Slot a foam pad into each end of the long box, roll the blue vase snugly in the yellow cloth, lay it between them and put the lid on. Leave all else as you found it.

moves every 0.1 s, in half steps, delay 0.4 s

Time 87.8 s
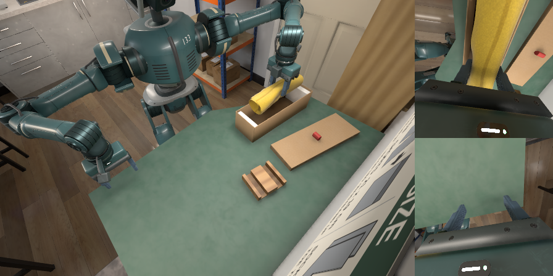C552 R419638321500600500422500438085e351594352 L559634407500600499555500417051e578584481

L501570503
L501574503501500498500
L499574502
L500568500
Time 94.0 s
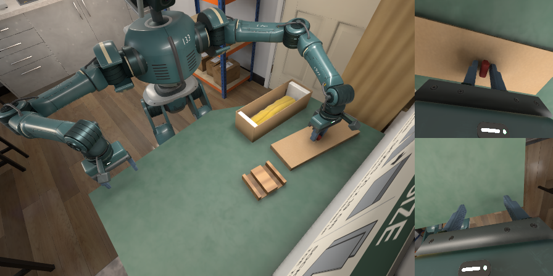C552 R419638321500600500422500438085e351594352 L594664368500600500410500457023e576593440

hold
hold
hold
hold
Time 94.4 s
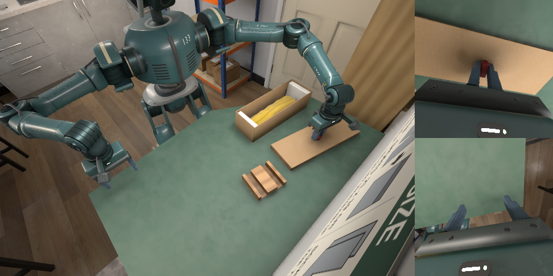C552 R419638321500600500422500438085e351594352 L594664368500600500410500457016e576593440

hold
L500488500
L498474499
L494452504
L487434513e503464522
L479422520500496500500
L470416528500494500500
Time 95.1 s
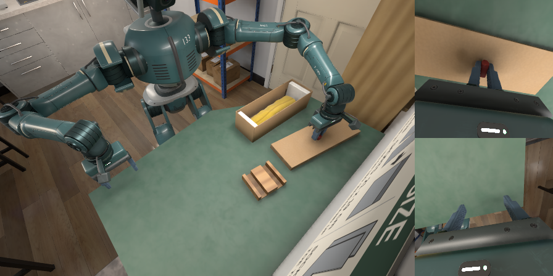C552 R419638321500600500422500438085e351594352 L594663368500600500410500457015e576593440

L461418538
L456428545501496503500
L447442554501494503500
L439458560499490502500
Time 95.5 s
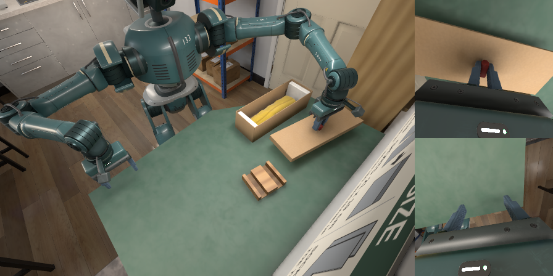C552 R419638321500600500422500438085e351594352 L591649372501600500410501456015e577586445

L433478565500490500500
L432490568502490501500e501502563
L438498562501492503500e499504556
L444500556501494503500
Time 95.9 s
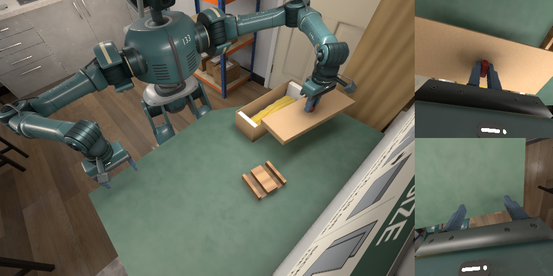C552 R419638321500600500422500438085e351594352 L581635382501600499412500452015e579581456

L460502540501496503500
L476500524
L488500511500498500500
L495500503500498500500
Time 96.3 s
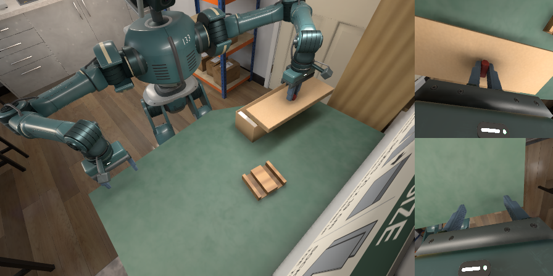C552 R419638321500600500422500438085e351594352 L567633396501600499416500446015e579582470

hold
hold
L495506509
L488512517
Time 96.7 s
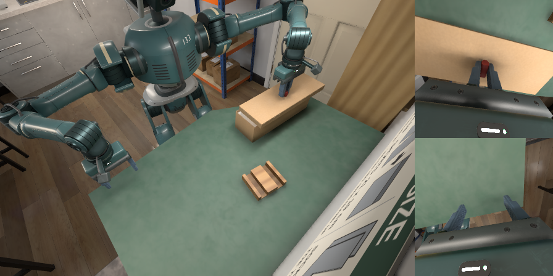C552 R419638321500600500422500438085e351594352 L563633401501600499417500445015e579583475

L483518526
L480522529502500501500
L486528523
L494530511
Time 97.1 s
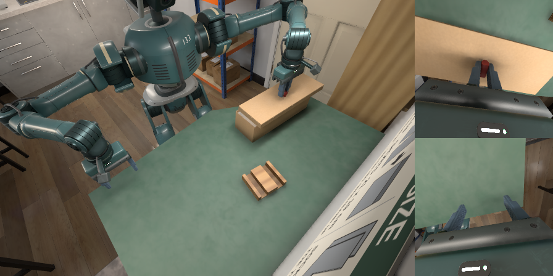C552 R419638321500600500422500438085e351594352 L562633402500600499417500445015e579584475

L499530502
L500528500
L500524500
L500522500
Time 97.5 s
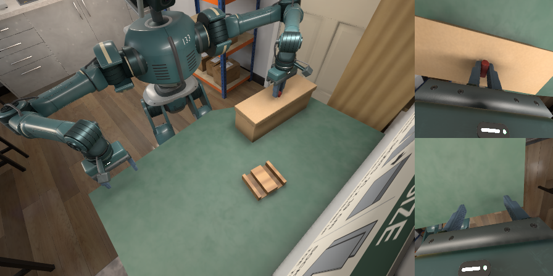C552 R419638321500600500422500438085e351594352 L559639407500600500417500445015e578587479

hold
L500506500
hold
hold
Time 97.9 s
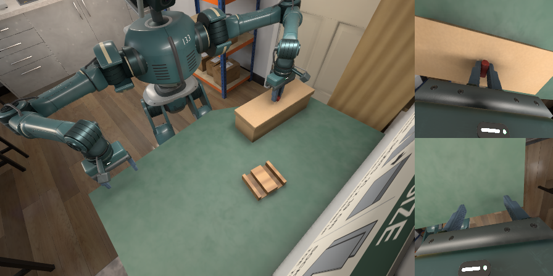C552 R419638321500600500422500438085e351594352 L559644407500600500417500445015e579588480

L500504500
L500502500500500500529
hold
hold
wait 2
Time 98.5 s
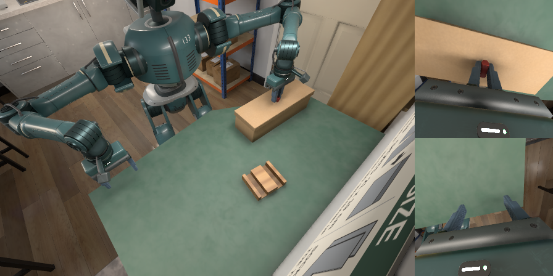C552 R419638321500600500422500438085e351594352 L559645407500600500417500445015e579588480

hold
L500498500
L500490500
L500476500
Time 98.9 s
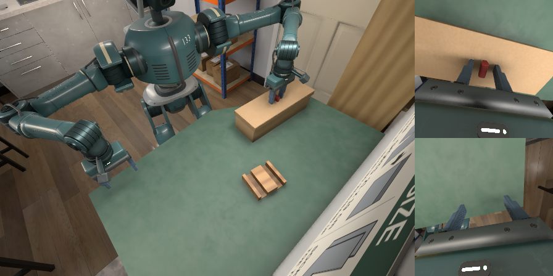C552 R419638321500600500422500438085e351594352 L559645407500600500417500445044e579589480

L500452500
L496432501e497478495
L480422504e497472495
L463424511
L448440519
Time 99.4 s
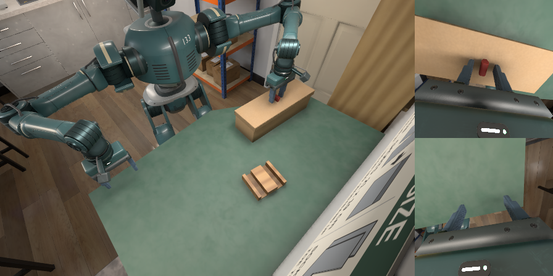C552 R419638321500600500422500438085e351594352 L559643407500600500417500445044e579588480

L441460521
L451476516
L469486511
L486496506
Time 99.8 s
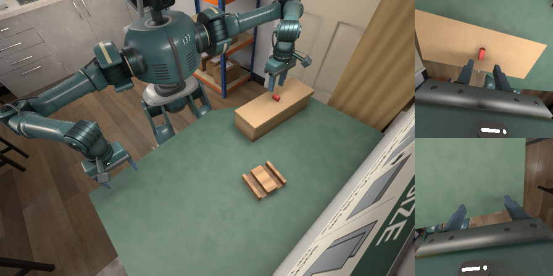C552 R419638321500600500422500438085e351594352 L555628408501600500417500444044e578583479

hold
hold
hold
hold
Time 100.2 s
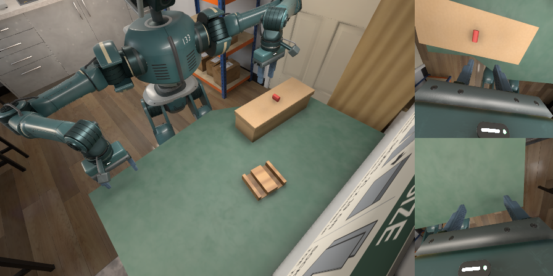C552 R419638321500600500422500438085e351594352 L545621412501600500417501444044e578581478

hold
hold
hold
hold
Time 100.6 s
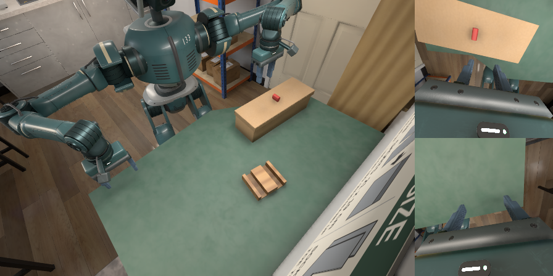C552 R419638321500600500422500438085e351594352 L545621412501600500417501444044e578581478

hold
hold
hold
hold
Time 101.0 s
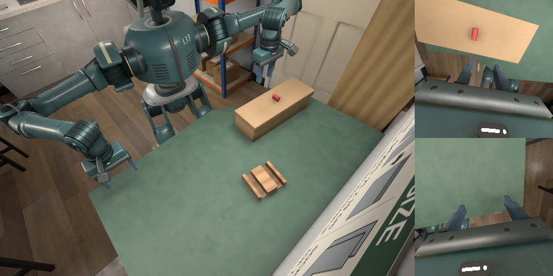C552 R419638321500600500422500438085e351594352 L545621412501600500417501444044e578581478

done
